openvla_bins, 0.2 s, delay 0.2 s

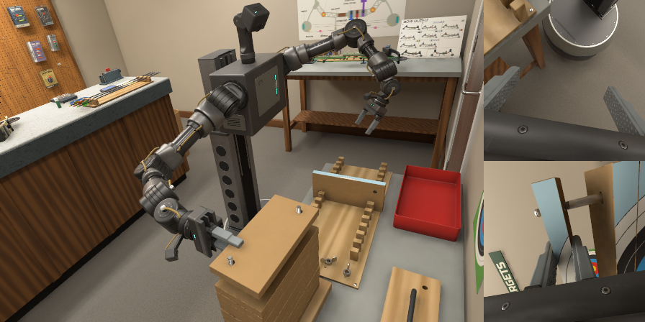R -9 187 655, 80 22 -56, 13 85 52, 20. L 574 -163 1430, -40 81 43, -6 -50 87, 110. Base. Camera 785, -14 -85 -50

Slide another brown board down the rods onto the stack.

129 129 128 128 128 128 80 128 128 128 128 128 128 255 128 128 128
